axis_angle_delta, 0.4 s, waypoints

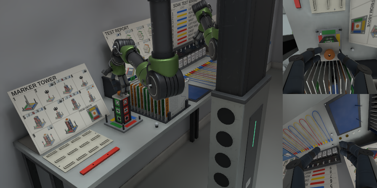R 335 -511 263, 29 -11 -95, 34 94 0, 50, tips 0 -34 145, 12 33 147, -12 33 147. L 431 83 170, 1 0 -100, 98 -18 1, 41, tips 0 28 145, 12 -28 147, -12 -32 146. Base. Camera -461 914 715, 61 -67 -43, -76 -65 -6

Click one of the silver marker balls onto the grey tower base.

right position: 0.0 -0.1 -0.1; gripper: 5.0; index: 0.0 0.0 0.0; middle: 0.0 -0.1 0.0
left position: 3.1 -1.4 3.0; rotation: -0.57 0.52 0.64 3.3; gripper: 3.0; thumb: 0.0 -0.4 0.0; index: 0.0 0.5 -0.1; middle: 0.0 0.8 0.0
base: 0.0 -0.1 0.0
